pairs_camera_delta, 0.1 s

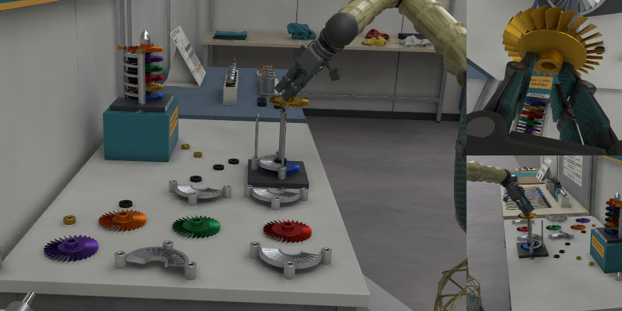R 154 -189 1678, -56 61 56, -53 26 -81, 29. Base. Camera 579, 3 -95 -30

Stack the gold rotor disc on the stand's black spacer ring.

position x=-14 y=+17 z=-8 rotation rx=-0.4 ry=-0.3 rz=+0.1 grip=-10 | base forward=+0 left=+0 turn_left=+0.0
